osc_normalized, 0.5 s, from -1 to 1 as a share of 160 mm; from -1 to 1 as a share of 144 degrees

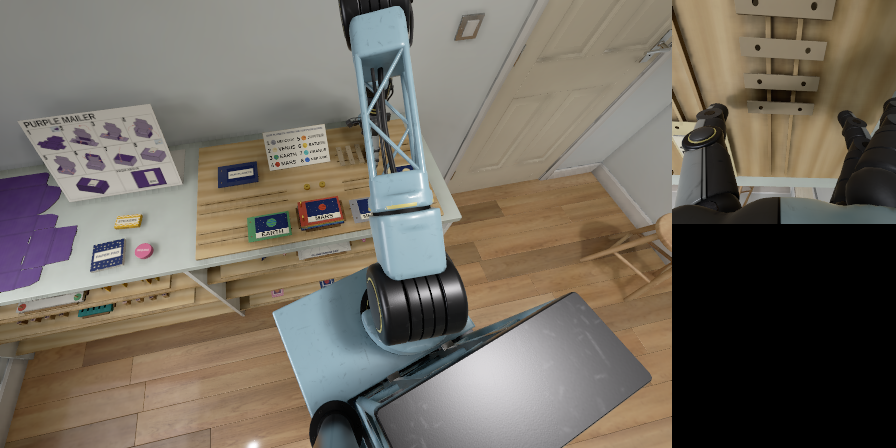R 711 -327 52, 1 0 -100, 97 -25 1, 152, tips 0 -90 177, 30 125 157, 0 88 178, -30 119 162. Camera -1 174 939, 44 -21 -87, -44 -90 0

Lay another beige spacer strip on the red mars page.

[0.001, 0.000, -0.105, 0.000, 0.000, -0.004, -0.57, 0.000, 0.085, 0.000, 0.000, 0.000, 0.000, 0.000, -0.108, 0.003, 0.000, 0.000, 0.000]
